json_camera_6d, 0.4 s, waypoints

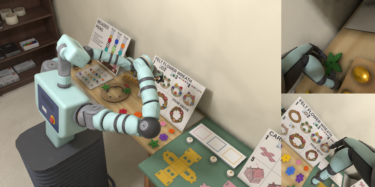R 78 -43 1392, 0 75 66, 77 -43 48, 61, tips 13 -11 103, 13 89 104, 5 37 63. L 21 -102 2002, 6 73 68, -87 38 -33, 26, tips 13 -13 90, 13 -66 92, 5 -36 62. Base. Camera 1253, 0 -75 -66
{"right": {"position": [0.078, -0.043, 1.392], "rotation": [-0.641, -0.509, 0.574, 0.767, -0.426, 0.479], "gripper": 0.061, "thumb": [0.013, -0.011, 0.103], "index": [0.013, 0.089, 0.104], "middle": [0.005, 0.037, 0.063]}, "left": {"position": [0.021, -0.102, 2.002], "rotation": [0.494, 0.573, -0.654, -0.868, 0.375, -0.326], "gripper": 0.026, "thumb": [0.013, -0.013, 0.090], "index": [0.013, -0.066, 0.092], "middle": [0.005, -0.036, 0.062]}, "base": [0.000, 0.000, 0.000]}

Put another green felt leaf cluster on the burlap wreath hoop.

{"right": {"position": [0.078, -0.043, 1.392], "rotation": [-0.641, -0.509, 0.574, 0.767, -0.426, 0.480], "gripper": 0.061, "thumb": [0.013, -0.010, 0.103], "index": [0.014, 0.089, 0.104], "middle": [0.005, 0.037, 0.063]}, "left": {"position": [0.021, -0.100, 2.004], "rotation": [0.493, 0.574, -0.654, -0.868, 0.375, -0.326], "gripper": 0.018, "thumb": [0.014, -0.018, 0.090], "index": [0.014, -0.061, 0.092], "middle": [0.005, -0.036, 0.062]}, "base": [0.000, 0.000, 0.000]}
